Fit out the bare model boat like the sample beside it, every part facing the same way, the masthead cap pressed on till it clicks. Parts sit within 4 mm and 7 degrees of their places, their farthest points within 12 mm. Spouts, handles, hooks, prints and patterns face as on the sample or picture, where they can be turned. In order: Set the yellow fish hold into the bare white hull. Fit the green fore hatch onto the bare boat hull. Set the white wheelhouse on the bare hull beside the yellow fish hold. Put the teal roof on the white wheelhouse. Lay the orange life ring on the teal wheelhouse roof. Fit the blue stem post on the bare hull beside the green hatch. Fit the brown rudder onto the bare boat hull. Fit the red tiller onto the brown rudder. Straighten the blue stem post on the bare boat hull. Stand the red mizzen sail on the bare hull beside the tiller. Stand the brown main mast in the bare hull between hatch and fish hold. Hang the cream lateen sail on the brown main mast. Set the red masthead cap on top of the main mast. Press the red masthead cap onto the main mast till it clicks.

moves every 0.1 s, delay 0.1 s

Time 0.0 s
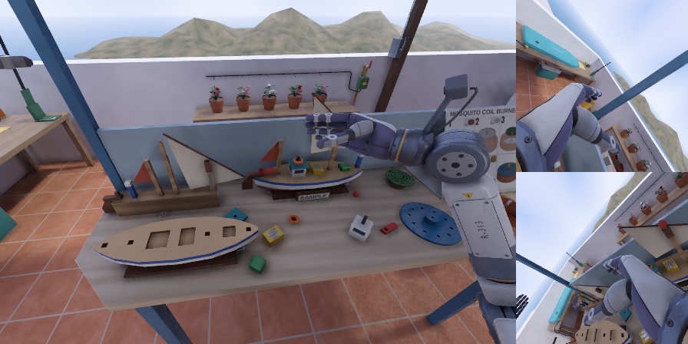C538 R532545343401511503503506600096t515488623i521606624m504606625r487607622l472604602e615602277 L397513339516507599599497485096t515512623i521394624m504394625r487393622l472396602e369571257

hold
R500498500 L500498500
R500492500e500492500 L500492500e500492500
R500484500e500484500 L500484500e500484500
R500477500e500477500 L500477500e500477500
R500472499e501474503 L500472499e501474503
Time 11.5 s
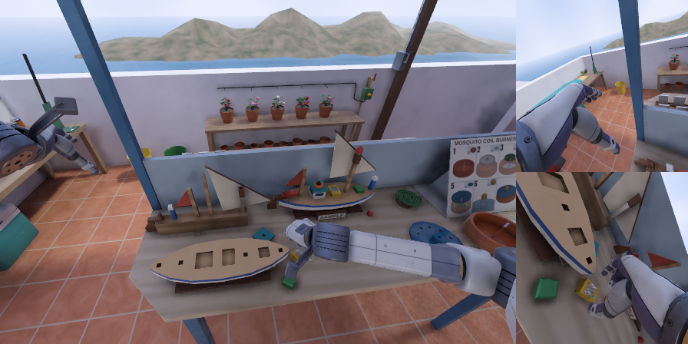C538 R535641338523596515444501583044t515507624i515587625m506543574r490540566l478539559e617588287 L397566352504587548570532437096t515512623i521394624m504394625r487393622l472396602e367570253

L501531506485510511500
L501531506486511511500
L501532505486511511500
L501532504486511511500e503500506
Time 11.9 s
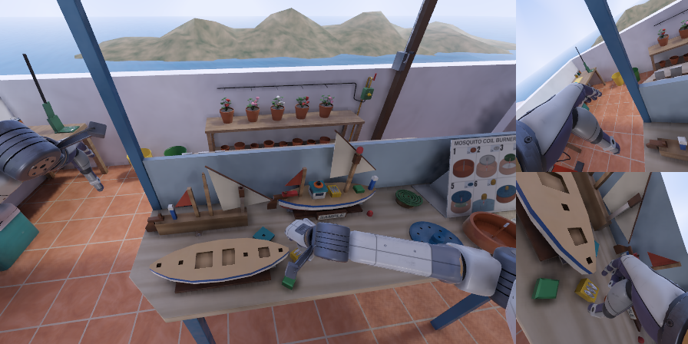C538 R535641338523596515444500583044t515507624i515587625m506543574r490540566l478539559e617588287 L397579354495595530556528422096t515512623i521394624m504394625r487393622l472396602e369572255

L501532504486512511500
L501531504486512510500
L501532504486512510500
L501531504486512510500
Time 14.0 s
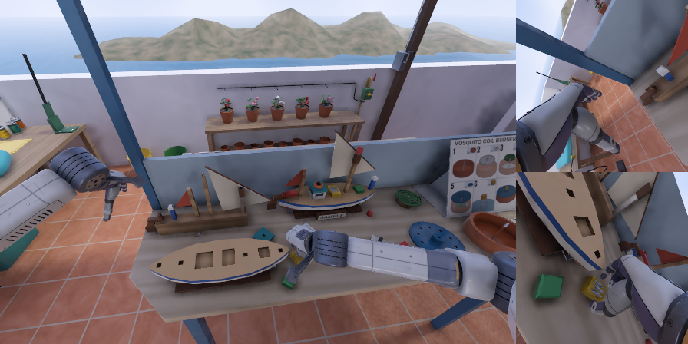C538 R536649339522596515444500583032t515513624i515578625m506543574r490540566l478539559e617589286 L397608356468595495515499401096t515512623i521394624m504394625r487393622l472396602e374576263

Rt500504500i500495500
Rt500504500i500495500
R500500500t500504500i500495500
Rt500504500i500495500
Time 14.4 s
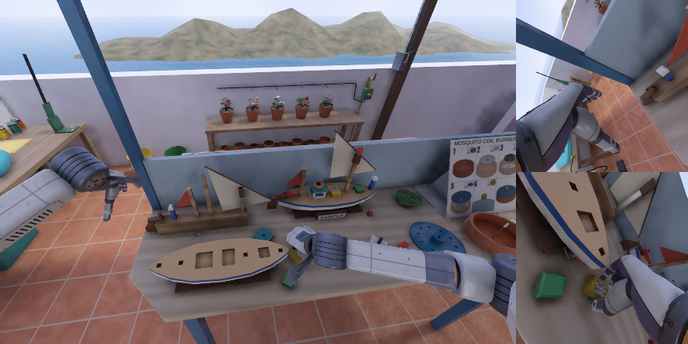C538 R536651340522596515444500583024t515518624i515572625m506543574r490540566l478539559e617590286 L397608356468595495515499401096t515512623i521394624m504394625r487393622l472396602e374576263

Rt500504500i500495500
Rt500502499i500497499
Rt500509498i501491497m500500498r500500498l500501499
Rt501515497i502485496m500500497r500500497l501500497
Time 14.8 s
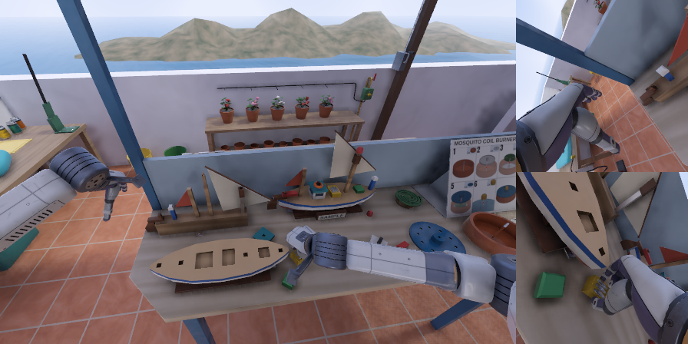C538 R536651340522596515444500583021t515520624i515568625m506543574r490540566l478539559e617590286 L397608356468595495515499401096t515512623i521394624m504394625r487393622l472396602e374576263

Rt501518496i502484495m500500497r500500497l501501497
Ri502484496m500500497r500500497
Rt501518496m500500497r500500497l501501498
Rm500500497r500500497l500500498
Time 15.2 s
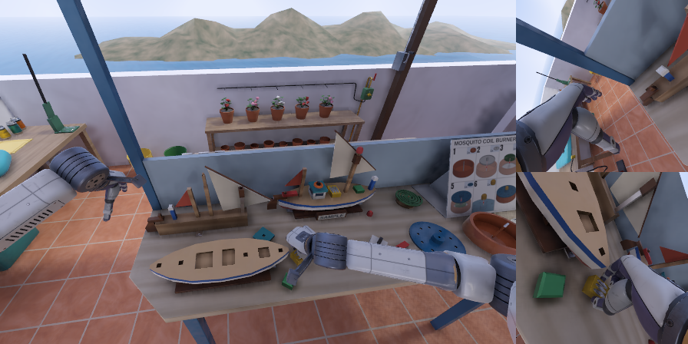C538 R536651340522596515444500583019t515522624i515567625m507543570r490540562l479540556e617590286 L397608356468595495515499401096t515512623i521394624m504394625r487393622l472396602e374576263

Rm500500497r500500497l500500498
Rl501499501
hold
Ri503483495
Rl501499502
hold
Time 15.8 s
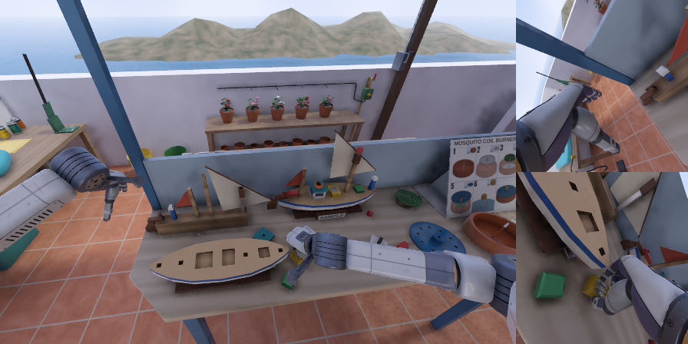C538 R536651340522596515444500583019t515522624i515567625m507543567r490540559l480539555e617590286 L397608356468595495515499401096t515512623i521394624m504394625r487393622l472396602e374576263

hold
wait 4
R500493499
R500485498500499500500
R502475492501495500500
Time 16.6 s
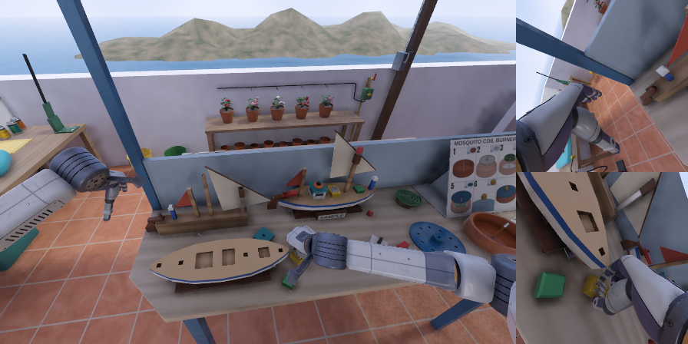C538 R536650339522596515444500583019t515522624i516567625m507543567r490540559l480538557e617590286 L397608356468595495515499401096t515512623i521394624m504394625r487393622l472396602e374576263

R504470484501490500500
R505465476501485499500
R503464471501482499500
R496467473501481499500
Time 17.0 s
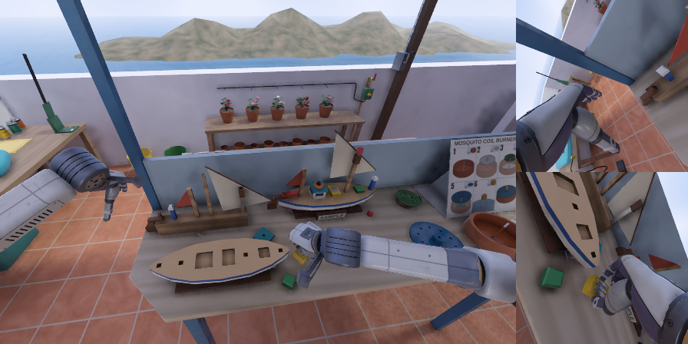C538 R537639334520596519434499575019t515522624i516567625m507543567r490540559l480538557e623584283 L397608356469595495515499401096t515512623i521394624m504394625r487393622l472396602e374576263

R487473479501480500500
R474481488501480500500
R464488494501480500500
R455493499500480499500e474508532
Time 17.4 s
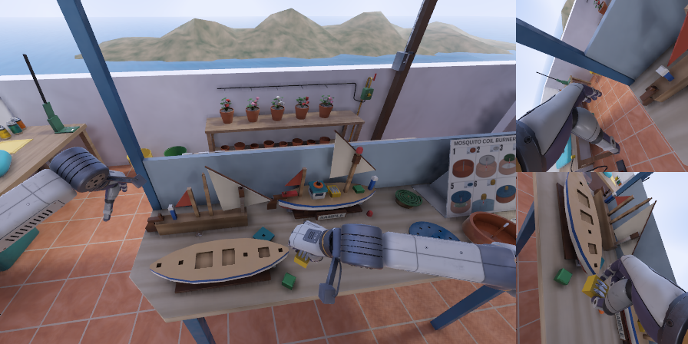C538 R532628326515595526417498556019t515522624i516567625m507543567r490540559l480538557e626577282 L397608356468595495515499401096t515512623i521394624m504394625r487393622l472396602e374576264

R452495502501480499500e469507535
R449496503501480500500
R449496503501480500500
R449496503501480500500
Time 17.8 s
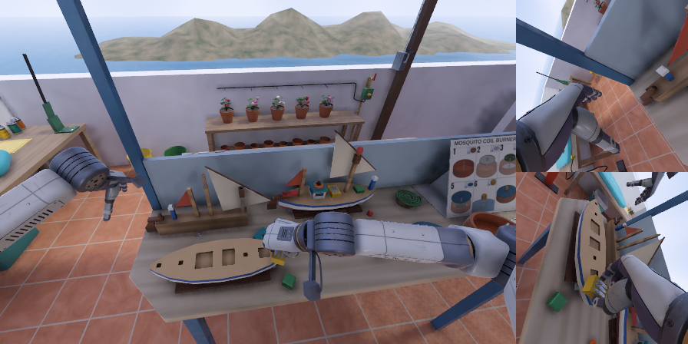C538 R514626326509595530405499531019t515522624i516567625m507543567r490540559l480538557e615581294 L397608356468595495515499401096t515512623i521394624m504394625r487393622l472396602e374576263

R450496503501480500500
R450496502501480500500
R452497502501481500500
R459504502501484500500
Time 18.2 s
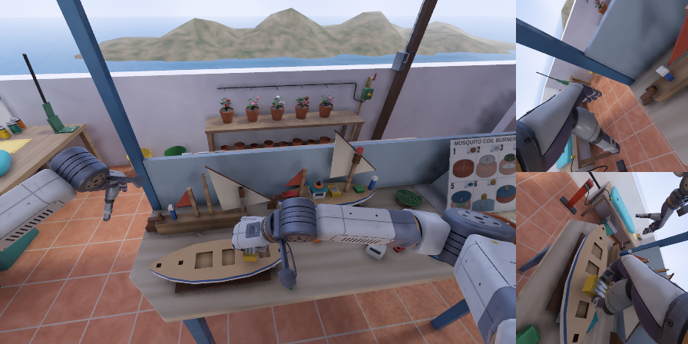C538 R494624327501595533400499505019t515522624i516567625m507543567r490540559l480538557e600582306 L397608356468595495515499401096t515512623i521394624m504394625r487393622l472396602e374576263

R468511502501487500500
R482516501
R493516501e494504501
R500511500
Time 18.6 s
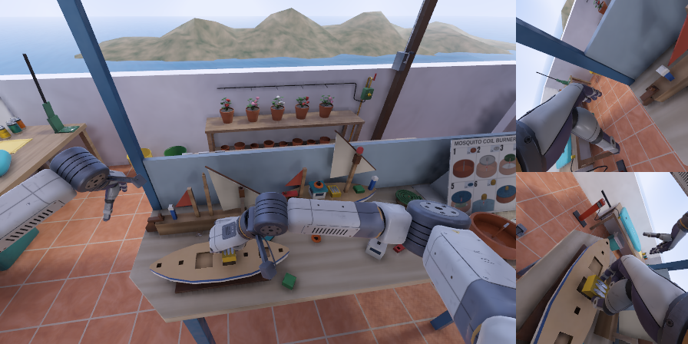C538 R481628328495594533401500487019t515522624i516567625m507543567r490540559l480538557e588583312 L397608356468595495515499401096t515512623i521394624m504394625r487393622l472396602e374576263

hold
Rl500499501
R501502500500500500500t502503499i500496499
Rt502500500i500497499
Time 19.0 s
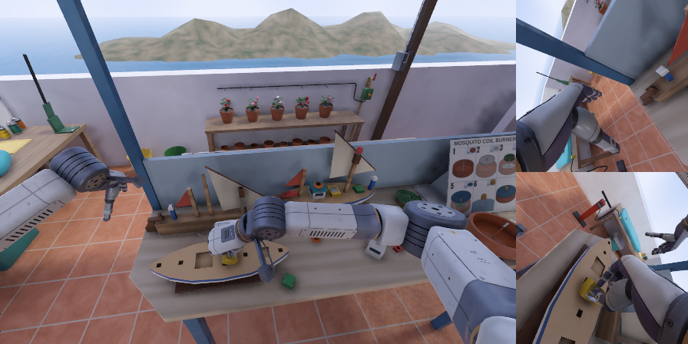C538 R480630328495594534401499487000t515535621i517555622m507543567r490540559l480538557e588584312 L397608356468595495515499401096t515512623i521394624m504394625r487393622l472396602e374576264

Ri500498499l501499501
Rt501500501i501499500l500500501 L500500500
Rt500501500i500501500l500501500
Rt500498500i500502500l500501499
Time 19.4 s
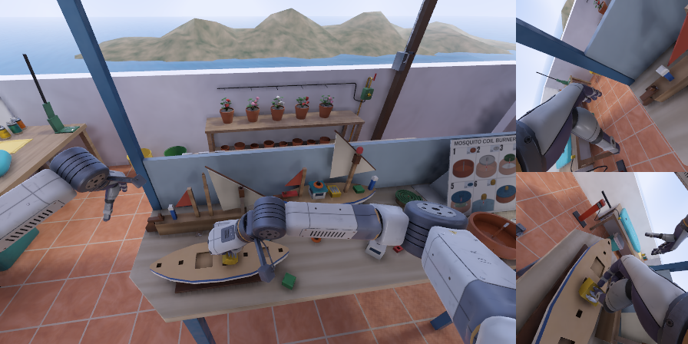C538 R480630328495594534401499487000t515535621i517554622m507543567r490540559l479537558e588584312 L397608356468595495515499401096t515512623i521394624m504394625r487393622l472396602e374576263

Rt500496500i500504500
R501502501t500486502i499514502m500500502r500500502l500500501
Rt500476502i498525503r500499503
Rt500482502i498522502m500500505l500501501
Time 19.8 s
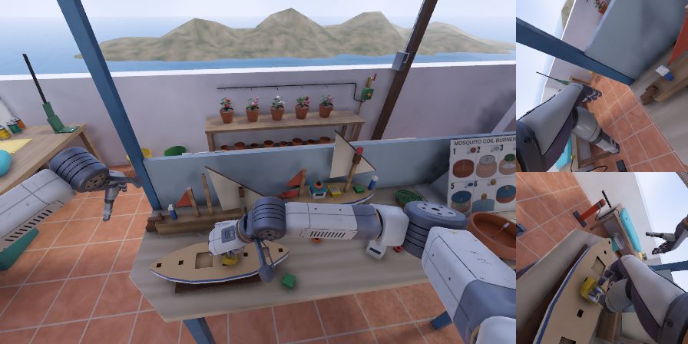C538 R480630328495594534401499487008t515530622i517561623m507543567r490540560l479538557e588584312 L397608356468595495515499401096t515512623i521394624m504394625r487393622l472396602e374576263

Ri499511501m500500505r500500502l501501501
Rm500500504r500500502
Rm500500502r500500502l500501501
Rr500500502
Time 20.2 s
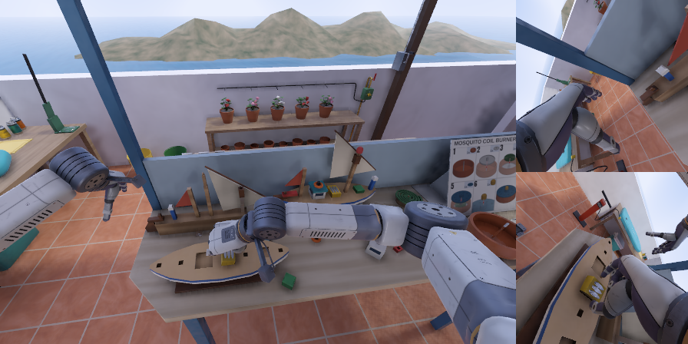C538 R480630328495594534401499487036t515512624i515582625m507543573r491540563l479539559e588584312 L397608356468595495515499401096t515512623i521394624m504394625r487393622l472396602e374576263

Rm500500501
Rr500500502
R500499500r500501501
hold
R499498501
hold
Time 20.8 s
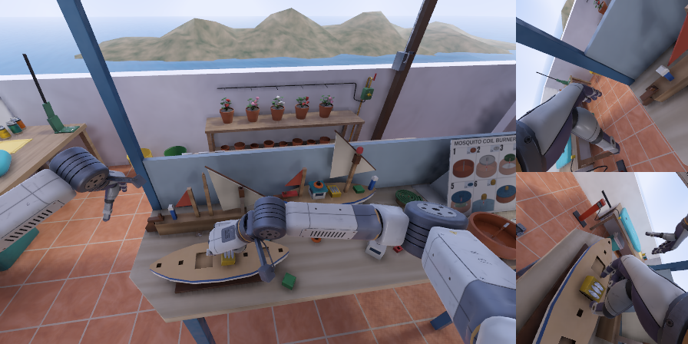C538 R480630328495594534401499487036t515512624i515582625m507543574r491540566l479539559e588584312 L397608356468595495515499401096t515512623i521394624m504394625r487393622l472396602e374576263

R499498501
hold
hold
R500499500
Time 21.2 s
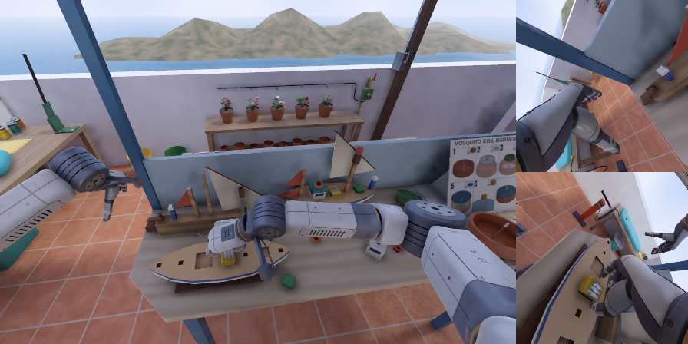C538 R480629329495594534401499487036t515512624i515582625m507543574r491540566l479539559e588583312 L397608356468595495515499401096t515512623i521394624m504394625r487393622l472396602e374576263

hold
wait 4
R500501501499499502500t500502500i500498500
R501502501498499504500t501508500i501493500m500500499r500500499l500500499
R502503501496500507500t500502500i500498500m500501500r499500500l501500500
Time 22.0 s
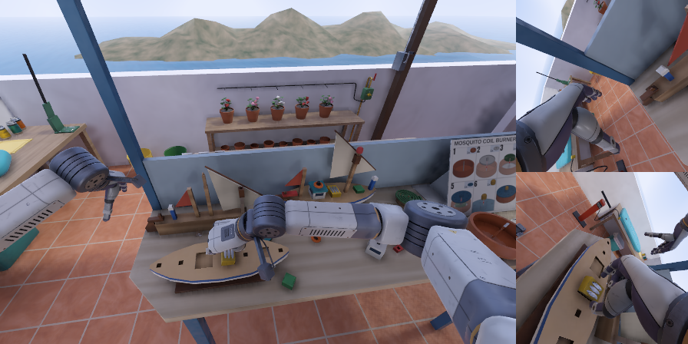C538 R480629329494594533401499486035t515512624i515581625m507543574r491540566l479539559e588583312 L397608356468595495515499401096t515512623i521394624m504394625r487393622l472396602e374576263

R503504501495500509500t500508500i500492500m500500499r500500499l500500499
R503504501495499510500t500499500i499500500m500500501r500500501l500500501
R503505502495499509500t500506500i500493499m500500499r499500500l500500499
R502507501496499507500t500498500i500502500m500500501r500500501l500500501
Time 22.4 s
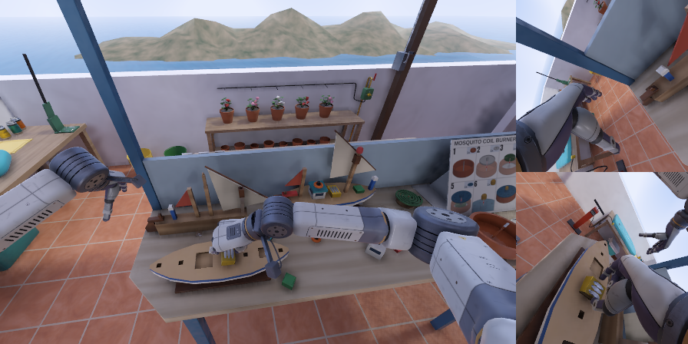C538 R481631329484595528402487486025t515519624i515575625m507543574r490540565l479539559e593585309 L397608356468595495515499401096t515512623i521394624m504394625r487393622l472396602e374576263

R502509501498500505500
hold
R501503500
hold
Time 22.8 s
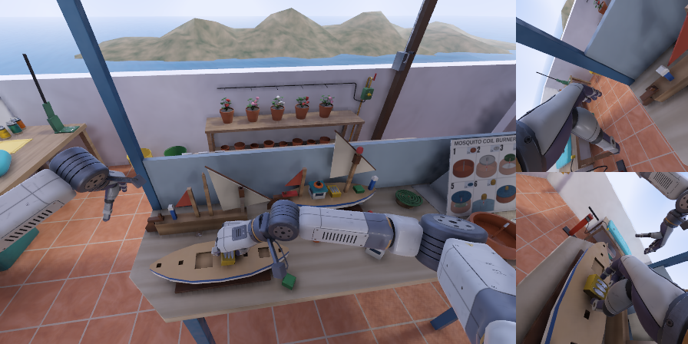C538 R481633329477594524403480486028t515517624i515576625m507543575r490540566l478539560e595587306 L397608356468595495515499401096t515512623i521394624m504394625r487393622l472396602e374576263

hold
Rt500505500i500495500
hold
Ri500495500
Rt500503500i500495500
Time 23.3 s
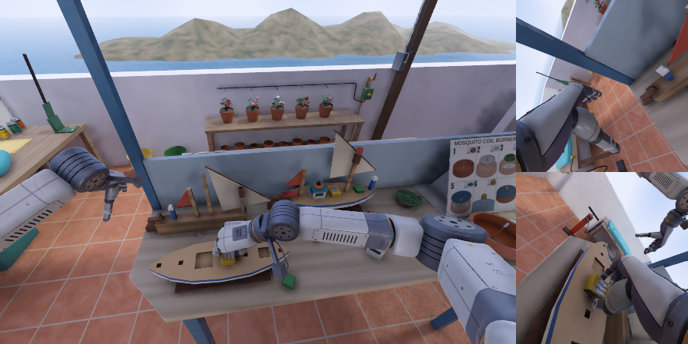C538 R481633329477594524403480486022t515521624i515572625m507543575r490540566l478539560e595587306 L397608356468595495515499401096t515512623i521394624m504394625r487393622l472396602e374576263

Rt500503500i500495500
Rt500501500i500497499
Rt501508499i501492498m500500498r500500498l501500498
Rt501515497i502486496m500500497r500500497
Rt501517496i502485496m500500497l501500497
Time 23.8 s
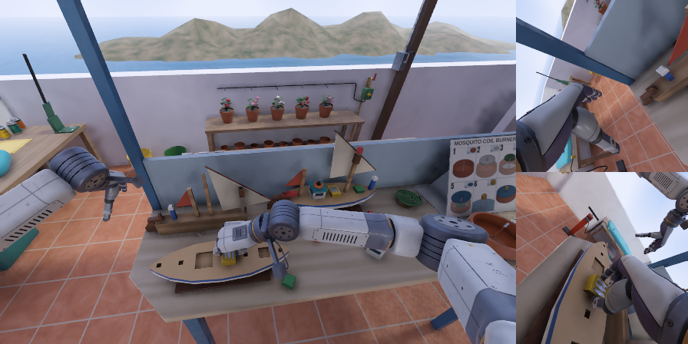C538 R481633329477594524403480486019t515522624i515569625m507543573r490540565l479539559e595587306 L397608356468595495515499401096t515512623i521394624m504394625r487393622l472396602e374576263

Rt501517496i502483496m500500497r500500497
Rm500500497r500500497l501500497
Rm500500497r500500497
Rm500500497r500500497l500500498
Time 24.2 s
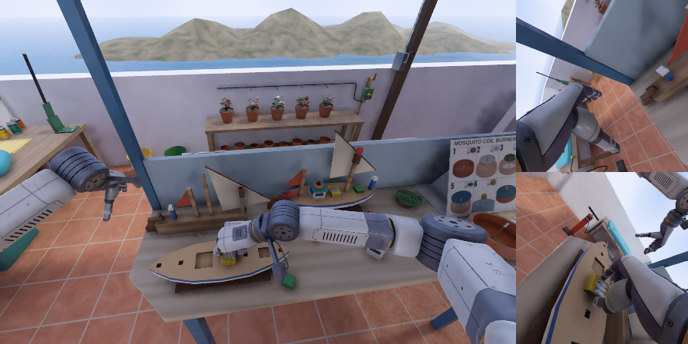C538 R481633329477594524403480486018t515523624i515569625m507544569r490540561l479539555e595587306 L397608356468595495515499401096t515512623i521394624m504394625r487393622l472396602e374576263

Rm500500497l501499502
Rl501499502
hold
Rl501499502
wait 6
R499499499501501496500
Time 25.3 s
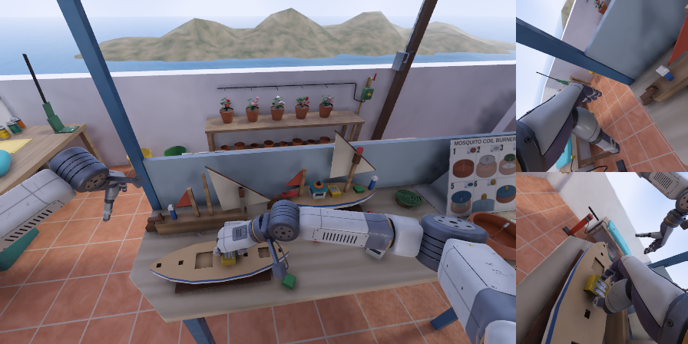C538 R481633329477594524403480486018t515523624i515569625m507544566r491540559l480537557e595587306 L397608356468595495515499401096t515512623i521394624m504394625r487393622l472396602e374576263

R498497499502502491500
R497496499502501489500
R498497500502501491500
R500499500501500494500
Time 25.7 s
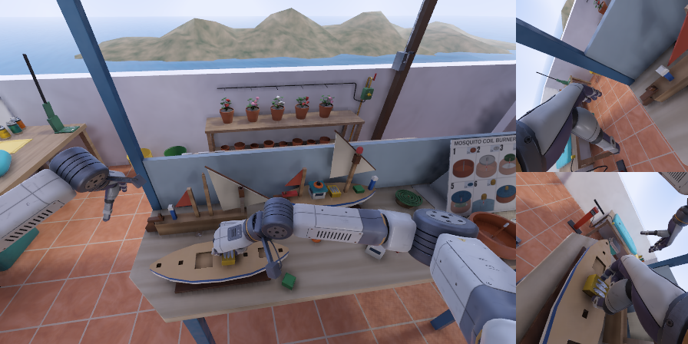C538 R481632329487596527401490487018t515523624i515569625m507544566r491540559l480537557e592586309 L397608356468595495515499401096t515512623i521394624m504394625r487393622l472396602e374576263

R501500500501500495500
R500501500501500494500
R498502500501500493500
R497503500501500494500
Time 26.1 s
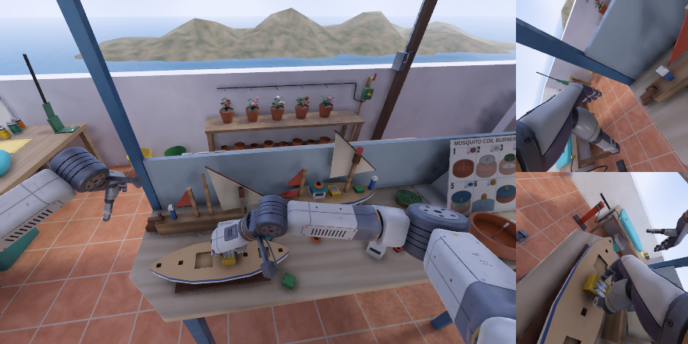C538 R481633329495596528401498487018t515523624i515569625m507544566r491540559l480537557e589584311 L397608356468595495515499401096t515512623i521394624m504394625r487393622l472396602e374576263

R498504500500500496500
R499504499500500498500
R499503499
hold
